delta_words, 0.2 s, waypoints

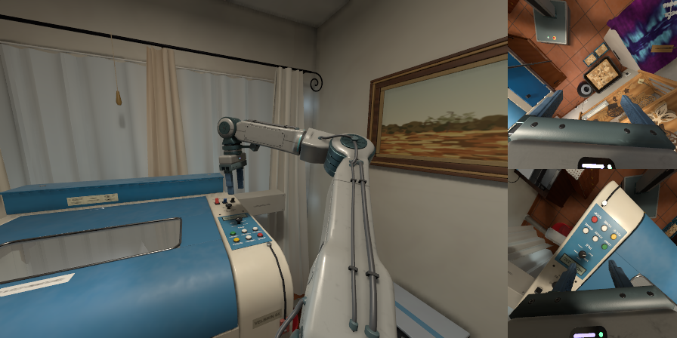R -63 165 599, 7 100 2, -40 4 -92, 60. L -602 52 -506, 0 100 0, -40 0 -92, 110. Camera 325, 0 16 99, 100 0 0

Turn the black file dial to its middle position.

R right 1 down 54 away 34 tipright 2 L right 0 tipaway 0
